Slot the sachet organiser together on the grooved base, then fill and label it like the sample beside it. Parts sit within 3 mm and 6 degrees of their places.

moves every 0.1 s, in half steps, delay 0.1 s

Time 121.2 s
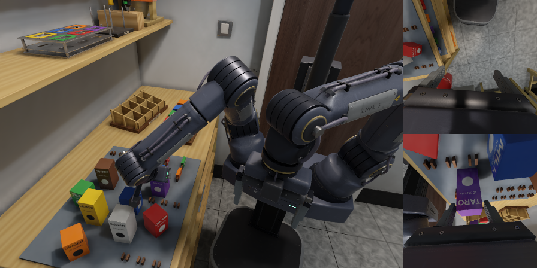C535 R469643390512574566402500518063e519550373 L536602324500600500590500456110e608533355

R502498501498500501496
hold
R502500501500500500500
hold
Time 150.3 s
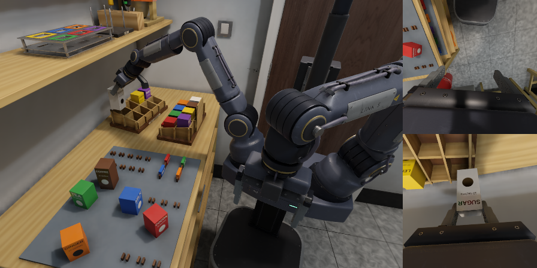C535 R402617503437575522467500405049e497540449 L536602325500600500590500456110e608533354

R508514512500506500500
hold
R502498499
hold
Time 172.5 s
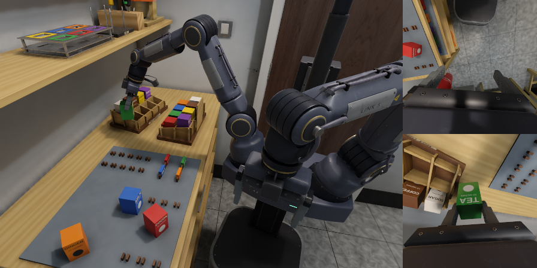C535 R420625485463593495513500401049e498538446 L536602325500600500590500456110e608533354

R535492619501536502500
R533494620501536502500
R532494616500536500500
R531494612500534500500
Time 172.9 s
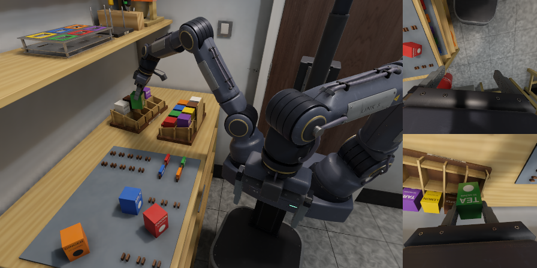C535 R426624509463593505486500401049e494542451 L536602325500600500590500456110e608533354

R526496603500530500500
R521510583502524499500
R513524556500518500500
R508534529
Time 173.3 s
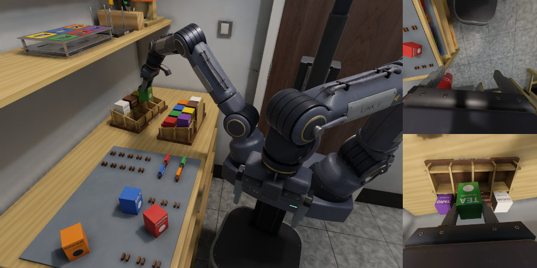C535 R431626530465593513466500406049e489548458 L536602325500600500590500456110e608533354

R505532509501504502500
R502522501
hold
hold
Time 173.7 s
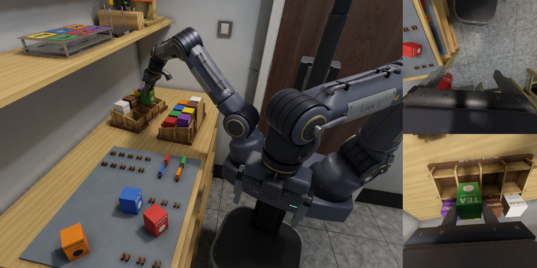C535 R431631531465593513464500407049e488550459 L536602325500600500590500456110e608533354

hold
hold
Re508496506
Re513494511
hold
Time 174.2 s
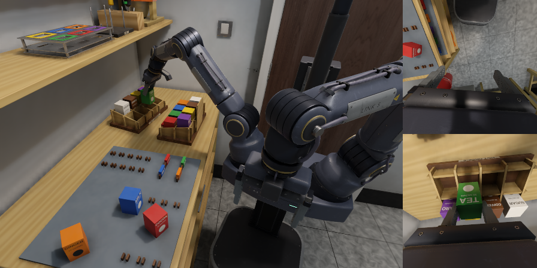C535 R431631531465593513464500407049e489549460 L536602325500600500590500456110e608533354

hold
hold
R503514497
R503534495
R503550495
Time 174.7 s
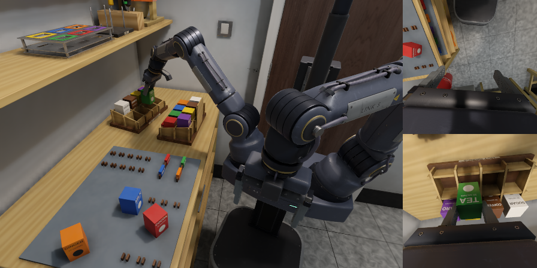C535 R431633531465593513464500407049e489550461 L536602325500600500590500456110e608533354

R502552499
R504548499
R502536499
R502526499
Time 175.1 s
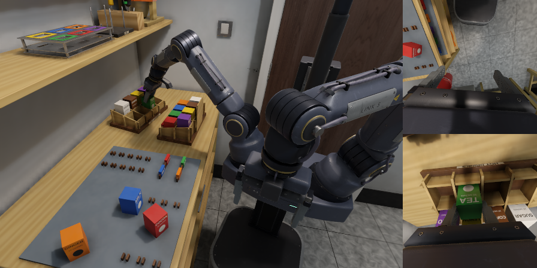C535 R431645530465593513464500407049e487553463 L536602325500600500590500456110e608533354

R502518501
hold
hold
hold
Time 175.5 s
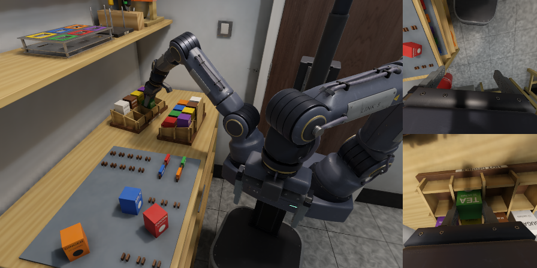C535 R431647530465593513464500407049e486554463 L536602325500600500590500456110e608533354

R504500499500500500510
R504500499500500500507
hold
hold
R501484502
